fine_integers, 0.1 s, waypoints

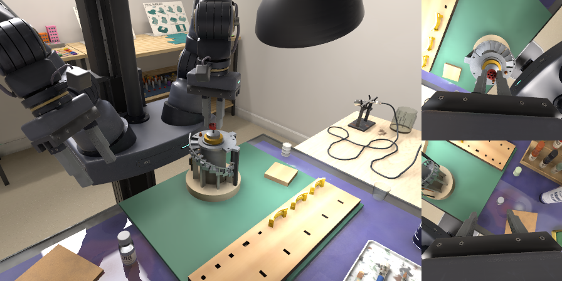R 363 -260 199, 35 25 -91, 57 -82 0, 61. L 355 21 194, 0 0 -100, -87 -50 0, 19. Base. Camera 795 -362 488, -66 56 -51, 65 76 0
36264,-26013,19879,-28065,-8799,-6235,6136,35461,2119,19414,27150,-15745,-52,1861,0,0,0

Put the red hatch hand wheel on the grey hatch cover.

36273,-26056,19868,-28151,-8776,-6271,6136,35476,2165,19302,27146,-15757,-13,1376,34,-28,6
